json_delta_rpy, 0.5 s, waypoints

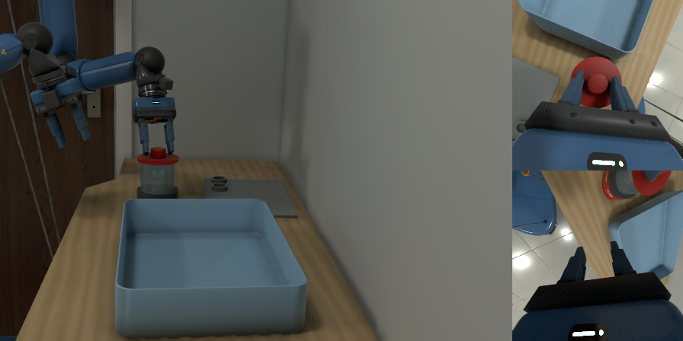R 348 -117 223, 32 12 -94, 90 27 34, 46. L 476 41 181, 31 -39 -86, -78 -62 0, 48. Base. Camera 1175 -1358 561, -30 92 -26, 95 32 5

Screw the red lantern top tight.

{"left": {"position": {"x": 0.6, "y": -1.0, "z": -5.4}, "rotation": {"roll": 22.2, "pitch": 17.4, "yaw": 17.7}}, "base": {"forward": -0.2, "left": 0.0, "turn_left": 0.0}}
